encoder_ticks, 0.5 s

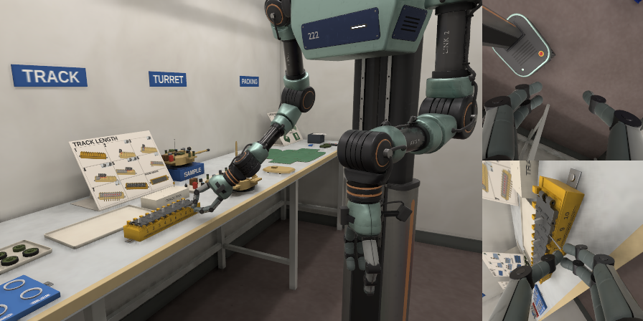R joints -33 14 84 -61 -28 -80, 301 -442 50, 61 -48 -63, -49 40 -77, 0, tips 0 -7 145, 12 9 147, -12 3 144. L joints -13 -1 101 -1 -91 -131, 333 235 103, -4 0 -100, 65 76 -2, 62, tips 0 40 146, 12 -39 147, -12 -39 147. Torso joints 945. Base. Camera 861 568 441, -59 -78 -20, -80 61 -3
1677,2206,3007,1355,1725,1132,0,0,-7,145,12,9,147,-12,3,144,1901,2040,3202,2037,1016,562,62,0,40,146,12,-39,147,-12,-39,147,945,0,0,2048

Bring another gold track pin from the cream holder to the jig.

1678,2210,3006,1359,1726,1132,0,0,-5,144,12,6,146,-12,2,144,1901,2039,3202,2037,1015,561,61,0,40,146,12,-38,147,-12,-38,147,945,0,0,2048
